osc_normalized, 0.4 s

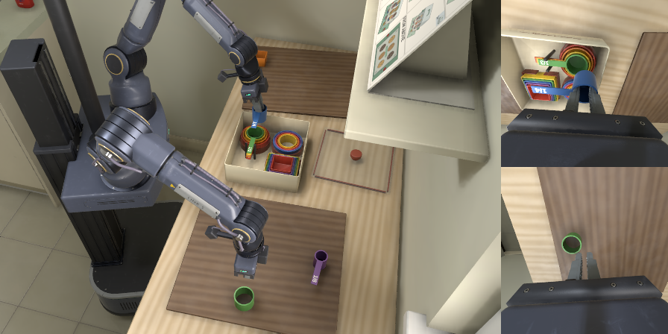R 400 -548 119, 0 1 -100, 28 96 1, 8. L 490 14 145, 23 -7 -97, 30 95 1, 17. Base. Camera 350 -1082 1143, 6 65 -76, 100 -10 0

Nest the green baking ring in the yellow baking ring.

[-0.061, -0.166, -0.170, -0.004, 0.002, 0.015, 0.83, -0.087, -0.095, -0.042, -0.009, 0.000, -0.026, 0.65, 0.000, 0.000, 0.000]
